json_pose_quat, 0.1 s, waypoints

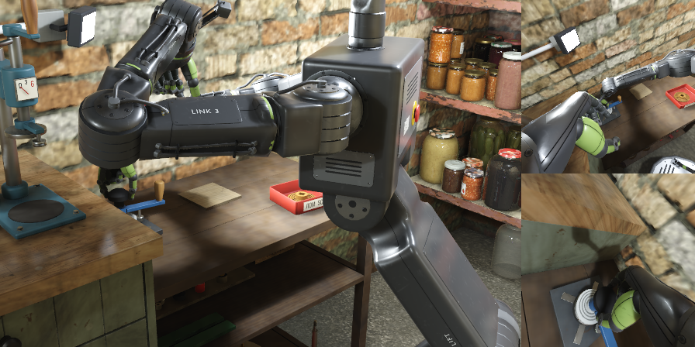R 628 -80 108, 0 0 -100, 98 17 0, 29, tips 14 17 124, 15 77 125, 7 44 67, -9 40 60, -21 39 54. L 367 35 404, -15 -28 -95, -86 52 -1, 25, tips 15 -19 124, 15 -75 125, 6 -44 74, -10 -40 66, -21 -39 60. Base. Camera -222 1167 750, 33 -87 -37, -93 -36 1
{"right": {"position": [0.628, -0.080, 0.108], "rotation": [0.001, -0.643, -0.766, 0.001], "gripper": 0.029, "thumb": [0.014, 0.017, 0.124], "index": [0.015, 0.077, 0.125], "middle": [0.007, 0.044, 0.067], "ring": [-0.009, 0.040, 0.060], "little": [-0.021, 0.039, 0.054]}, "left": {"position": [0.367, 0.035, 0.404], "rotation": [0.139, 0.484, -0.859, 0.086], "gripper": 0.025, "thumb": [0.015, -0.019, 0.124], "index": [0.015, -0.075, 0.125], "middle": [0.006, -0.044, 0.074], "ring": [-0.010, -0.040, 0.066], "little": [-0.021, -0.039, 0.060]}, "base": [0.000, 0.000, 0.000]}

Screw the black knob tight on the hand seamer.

{"right": {"rotation": [0.001, -0.800, -0.600, 0.001], "gripper": 0.014, "thumb": [0.016, 0.036, 0.120], "index": [0.017, 0.055, 0.120], "middle": [0.007, 0.044, 0.064], "ring": [-0.010, 0.040, 0.059], "little": [-0.021, 0.040, 0.052]}, "left": {"position": [0.367, 0.036, 0.403], "gripper": 0.026, "index": [0.015, -0.074, 0.125]}}
